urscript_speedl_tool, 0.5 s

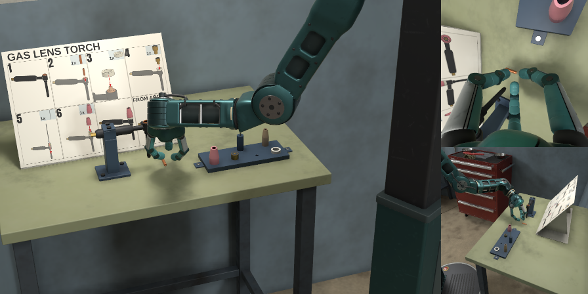R -148 865 1628, -5 91 41, -6 41 -91, 19, tips 0 -18 152, 16 9 153, -15 9 153. Base. Camera 1771, -1 46 89, 100 2 0

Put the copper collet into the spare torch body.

speedl(in_tool([-0.019, -0.011, 0.031, 0.03, -0.11, -0.53]), a=5)
rq_move(221)
set_thumb([0.000, 0.000, 0.000])
set_index([0.000, 0.000, 0.000])
set_middle([0.000, 0.000, 0.000])
set_base([0.000, 0.000, 0.000])
